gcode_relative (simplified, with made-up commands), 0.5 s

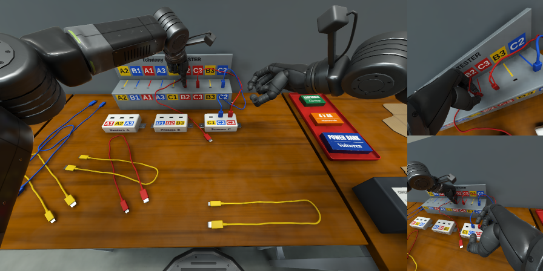R 534 -118 190, 4 71 -71, 100 -5 0, 15, tips 17 26 106, 17 68 107, 6 43 74, -10 40 66, -21 39 60. L 735 74 114, 1 -1 -100, -99 -11 0, 0, tips 14 -38 124, 16 -56 126, 6 -45 63, -10 -43 56, -22 -42 51. Base. Head 0 36. Camera 200 -2 423, 65 0 -76, 0 -100 0

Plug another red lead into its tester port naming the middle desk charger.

T1 G91 G1 X-0.1 Y0.2 Z0.0 A0.0 B0.0 C0.0 S15.1
T2 G91 G1 X1.8 Y0.4 Z-0.2 A0.0 B0.0 C0.0 S0.6
